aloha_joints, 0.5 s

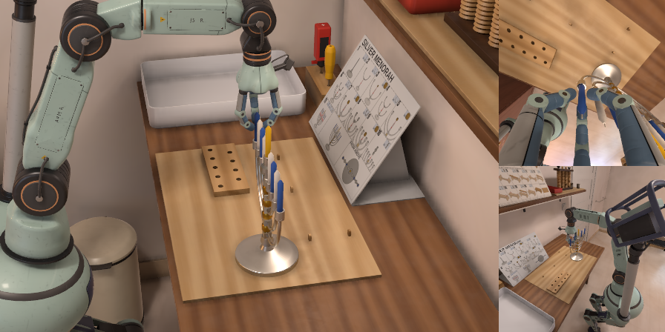R joints 8 4 79 1 86 88, 443 -56 282, 0 -1 -100, -10 -100 1, 19, tips 0 -19 147, 15 9 147, -15 9 147. Torso joints 143. Base. Camera 27 -1601 1201, 21 81 -54, 97 -25 0
[0.136, 0.066, 1.374, 0.020, 1.499, 1.531, 0.14, 0.000, -0.019, 0.147, 0.015, 0.009, 0.147, -0.015, 0.009, 0.147, 0.143, 0.000, 0.000, 0.000]

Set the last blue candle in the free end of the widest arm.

[0.140, 0.066, 1.307, 0.021, 1.566, 1.529, 0.20, 0.000, -0.024, 0.147, 0.021, 0.012, 0.147, -0.020, 0.012, 0.147, 0.143, 0.000, 0.000, 0.000]
